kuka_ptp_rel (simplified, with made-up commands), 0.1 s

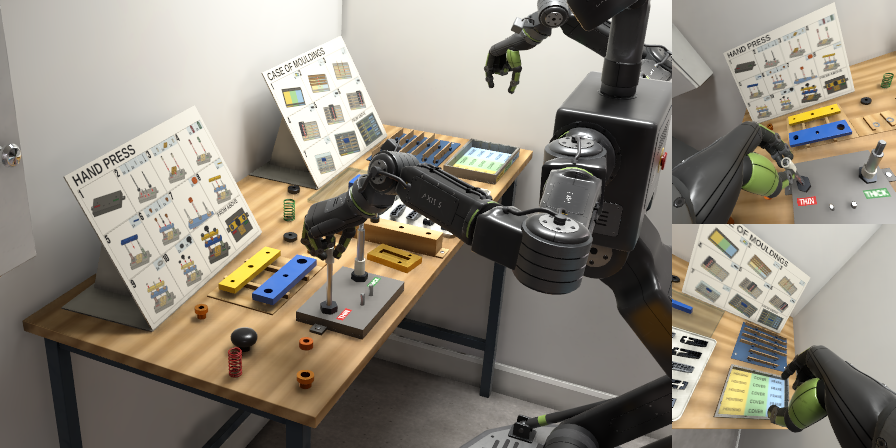R joints 118 98 -85 129 79 -94 48, 342 -419 232, 0 1 -100, 94 -34 0, 27, tips 15 18 125, 15 75 126, 7 44 74, -10 40 66, -21 39 60. L joints 87 101 -82 127 76 -56 51, 394 389 141, 10 -26 -96, -96 -27 -3, 9, tips 15 -36 124, 23 -61 125, 6 -58 125, -10 -43 56, -22 -42 51. Torso joints 339. Base. Camera -184 1580 828, 39 -81 -43, -90 -44 2

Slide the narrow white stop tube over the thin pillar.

R: GRIP(27.0)
L: PTP_REL {A1 -0.98, A2 0.03, A3 -1.01, A4 0.01, A5 -1.32, A6 1.63, A7 0.52}
L: GRIP(0.0)
